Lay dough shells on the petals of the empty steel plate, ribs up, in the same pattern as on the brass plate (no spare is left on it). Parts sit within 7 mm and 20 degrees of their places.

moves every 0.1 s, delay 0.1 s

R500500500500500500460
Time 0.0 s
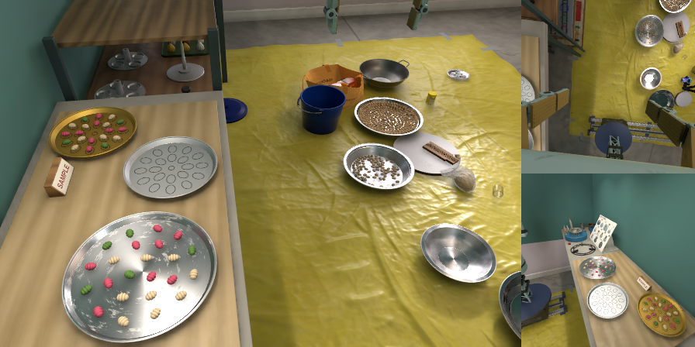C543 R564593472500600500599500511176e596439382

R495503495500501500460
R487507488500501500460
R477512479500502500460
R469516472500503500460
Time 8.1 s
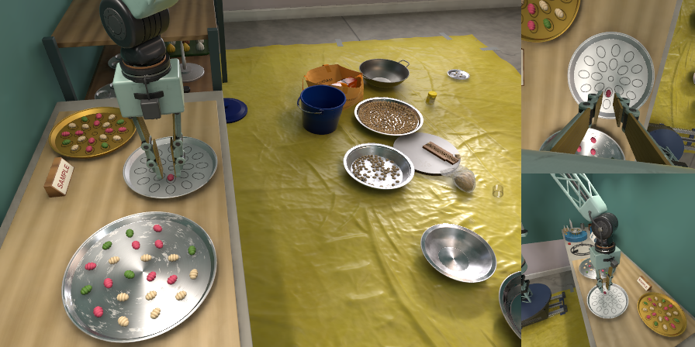C543 R447647416500600500599500517028e517483367

R507489459500486499500
R508494455500485499500
R508497452499484499500
R509499452499483499500
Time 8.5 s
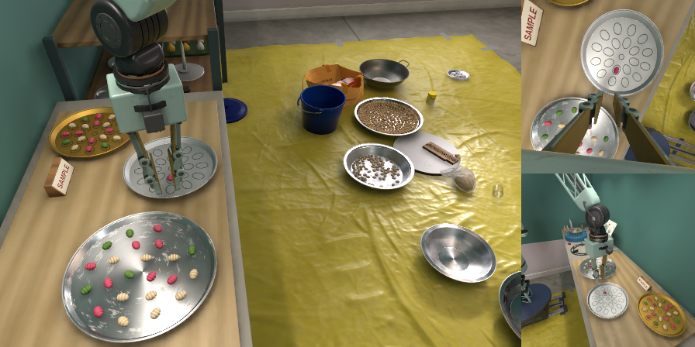C543 R450643398499600501593500537028e518472357

R508500452499483499500
R509500452498484499500
R508500453498484499500
R508501452499483499500
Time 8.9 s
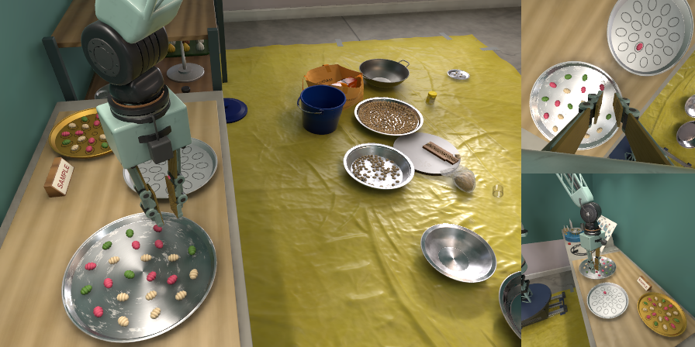C543 R454643374499600501579500562028e517463342

R508503452499483499500
R508505456498485499500
R507507462498487499500
R505509472498490499500
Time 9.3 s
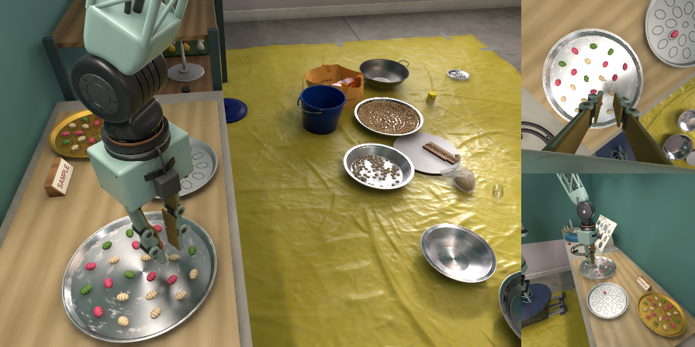C543 R457644357499600501564500577028e516460333

R503508482499494499500
R502506492
hold
hold
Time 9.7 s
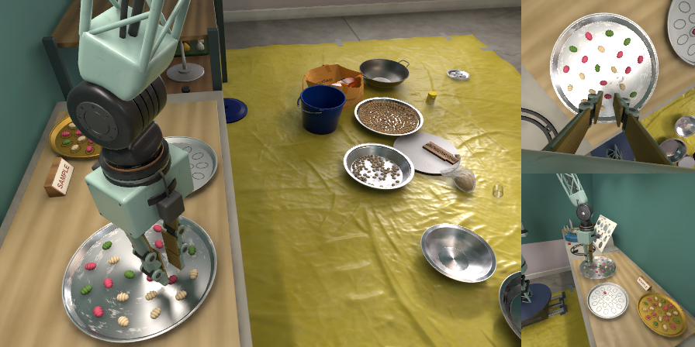C543 R458647350500600501558499582028e514461329

R500500501499500500500
hold
hold
R500508500
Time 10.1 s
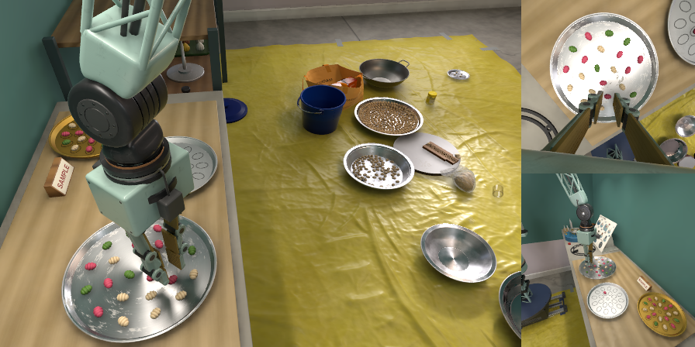C543 R458647350500600500558500582028e514461329

R500516500500501500500
R500517500
R500510499
R500505500
